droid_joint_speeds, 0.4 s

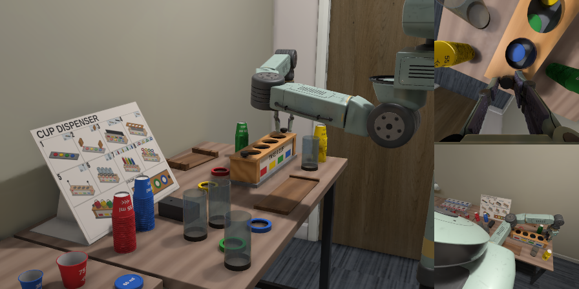R joints 5 96 82 80 85 99 159, 638 -418 116, 0 0 -100, 90 43 0, 31. Torso joints 618. Base. Camera 125 1189 507, 42 -87 -26, -90 -44 -1

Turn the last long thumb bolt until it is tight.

[0.00, 0.02, 0.03, 0.02, -0.01, -0.02, -2.23, 0.74, 0.000, 0.000, 0.000, 0.000]
